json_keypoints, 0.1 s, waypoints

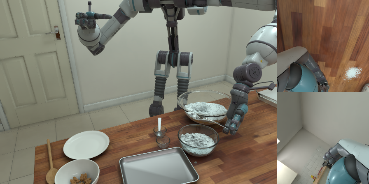R 632 -165 512, 27 96 7, 96 -27 10, 119, tips 21 -14 152, 30 130 154, 6 130 155. L 785 475 132, 98 -12 -15, 17 18 97, 0, tips 20 -49 152, 27 -64 153, 5 -65 154. Camera 1559 468 642, -81 -39 -43, -41 91 -6
{"right": {"points": [599.7, -280.6, 503.4, 565.3, -146.2, 505.1, 698.3, -184.3, 519.2], "thumb": [21.4, -13.6, 151.9], "index": [29.9, 129.6, 153.6], "middle": [5.8, 130.2, 154.5]}, "left": {"points": [666.8, 489.4, 150.3, 786.2, 476.4, 141.8, 782.8, 472.8, 122.4], "thumb": [20.0, -48.7, 152.5], "index": [27.3, -64.5, 153.4], "middle": [5.1, -65.0, 154.0]}}

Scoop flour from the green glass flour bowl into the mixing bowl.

{"right": {"points": [599.3, -281.0, 503.6, 565.3, -146.6, 505.2, 698.2, -185.0, 519.0], "thumb": [21.2, -13.5, 151.9], "middle": [5.7, 130.2, 154.5]}, "left": {"points": [652.2, 489.8, 155.4, 771.7, 477.6, 146.0, 768.1, 474.4, 126.6], "thumb": [23.3, -74.3, 142.0], "index": [28.7, -46.6, 145.3], "middle": [6.5, -56.4, 149.2]}}
